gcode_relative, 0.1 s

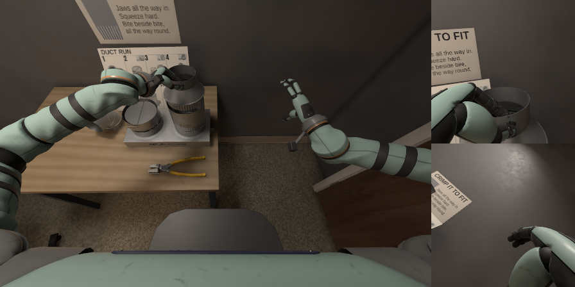R 496 -221 297, 77 28 -57, 54 19 82, 81, tips 13 -21 98, 17 100 98, 3 100 99. L 546 117 320, 24 -65 -72, -97 -18 -16, 0, tips 13 -33 104, 18 -42 105, 4 -42 105. Base. Head 0 54. Camera 106 -1 680, 51 0 -86, 0 -100 0

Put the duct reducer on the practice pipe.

T2 G91 G1 X-0.4 Y0.1 Z-1.6
